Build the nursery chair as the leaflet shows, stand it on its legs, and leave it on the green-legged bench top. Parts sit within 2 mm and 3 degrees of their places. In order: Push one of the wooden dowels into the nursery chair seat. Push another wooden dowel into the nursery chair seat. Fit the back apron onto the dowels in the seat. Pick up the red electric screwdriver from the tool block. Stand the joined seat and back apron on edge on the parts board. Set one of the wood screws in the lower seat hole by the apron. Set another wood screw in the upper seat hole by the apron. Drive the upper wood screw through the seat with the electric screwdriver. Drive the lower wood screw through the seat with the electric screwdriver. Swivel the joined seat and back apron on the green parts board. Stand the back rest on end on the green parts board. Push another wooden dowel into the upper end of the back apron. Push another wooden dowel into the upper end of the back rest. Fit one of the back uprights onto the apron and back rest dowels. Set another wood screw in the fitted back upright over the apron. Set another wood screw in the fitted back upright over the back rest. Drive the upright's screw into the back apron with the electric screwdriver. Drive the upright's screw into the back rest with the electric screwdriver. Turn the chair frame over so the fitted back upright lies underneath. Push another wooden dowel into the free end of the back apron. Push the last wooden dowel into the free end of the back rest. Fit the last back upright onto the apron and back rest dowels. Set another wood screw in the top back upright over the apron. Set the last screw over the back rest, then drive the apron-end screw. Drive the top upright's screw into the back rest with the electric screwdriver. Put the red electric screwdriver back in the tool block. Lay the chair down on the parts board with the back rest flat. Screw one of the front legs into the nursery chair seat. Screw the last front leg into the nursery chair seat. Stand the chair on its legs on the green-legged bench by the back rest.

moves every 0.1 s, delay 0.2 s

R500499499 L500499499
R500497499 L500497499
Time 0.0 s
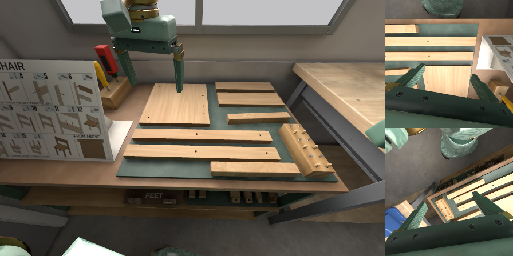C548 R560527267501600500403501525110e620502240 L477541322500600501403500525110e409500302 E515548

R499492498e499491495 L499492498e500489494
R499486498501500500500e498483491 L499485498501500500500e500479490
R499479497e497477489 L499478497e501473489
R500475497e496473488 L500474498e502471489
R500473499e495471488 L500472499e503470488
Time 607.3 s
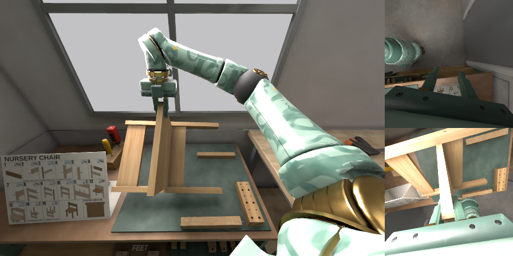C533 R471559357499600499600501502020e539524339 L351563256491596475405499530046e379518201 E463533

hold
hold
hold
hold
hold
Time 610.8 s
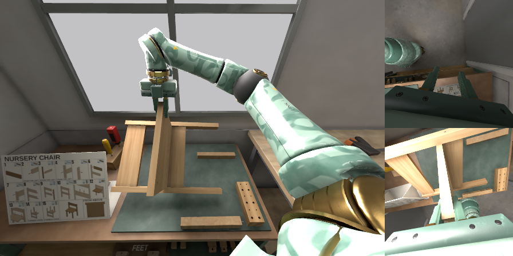C533 R471559357498600499600502502020e540524339 L351563256491596475405499530046e379518201 E463533

hold
hold
hold
hold
hold
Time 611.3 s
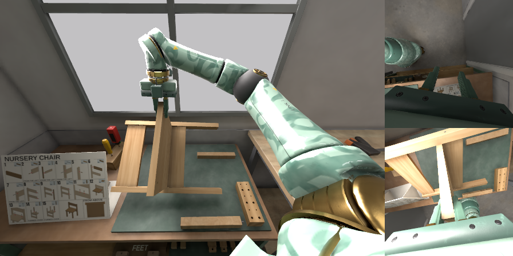C533 R471559357498600499600502502020e540525339 L351563256491596475405499530046e379518201 E463533

hold
hold
hold
hold
hold
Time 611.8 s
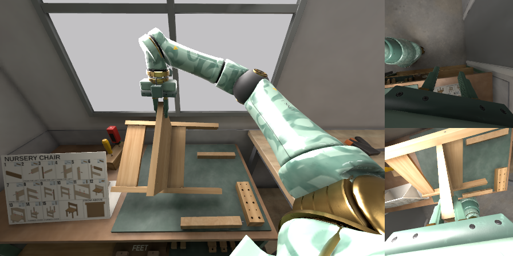C533 R471559357498600499600502502020e540525339 L351563256491596475405499530046e379518201 E463533

hold
hold
hold
hold
hold
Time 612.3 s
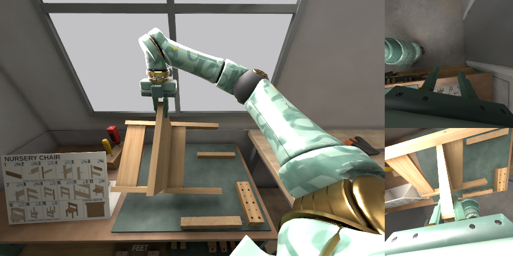C533 R471559357498600499600502502020e540525339 L351563256491596475405499530046e379518201 E463533

hold
hold
hold
hold
hold
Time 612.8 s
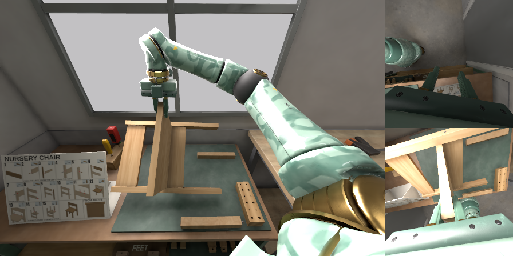C533 R471559357498600499600502502020e540525339 L351563256491596475405499530046e379518201 E463533

hold
hold
hold
hold
hold
